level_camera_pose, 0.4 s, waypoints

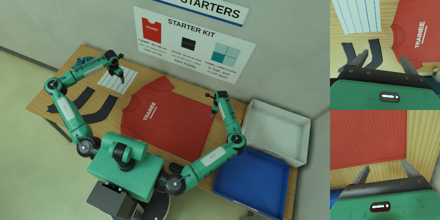R 403 1374 753, -1 100 1, 39 -1 92, 97. L -306 1201 911, 0 100 -1, 78 -1 -62, 97. Base. Camera 2303, 2 88 48, 100 -3 0
R601843438499600501539499592097 L424800478500600499578499438097 B500500500

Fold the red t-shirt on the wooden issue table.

R601845438499600501539499592089 L432812483501600500553499415089
